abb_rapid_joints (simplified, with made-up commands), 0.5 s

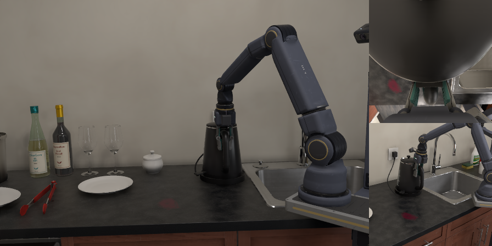R joints 3 21 -12 102 1 50 30, 530 -112 150, 10 -10 -99, -70 -71 0, 23. Camera -260 907 434, 69 -71 -15, -72 -69 -3
MoveAbsJ [3.0,21.2,-12.3,101.6,0.7,50.5,29.9], v10, fine, tool0;
g_MoveTo 23.4;

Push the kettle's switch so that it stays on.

MoveAbsJ [3.0,21.2,-12.3,101.8,0.7,50.2,29.9], v10, fine, tool0;
g_MoveTo 59.1;
